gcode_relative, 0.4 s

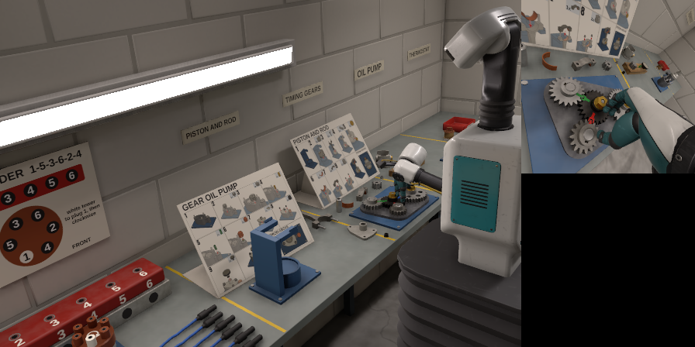R 456 -478 893, 0 -1 -100, 64 -77 0, 37, tips 15 20 125, 23 71 125, 6 73 125, -10 40 66, -22 40 60. Base. Camera -345 1012 1695, 66 -65 -38, -72 -69 -9

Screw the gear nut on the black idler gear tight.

G91 G1 X44.8 Y17.8 Z-0.4 A0.0 B-0.1 C0.0 S38.9
M100 (index) 0.5 1.0 0.5
M100 (middle) 0.3 1.7 1.1
M100 (base) -0.5 -0.1 0.0
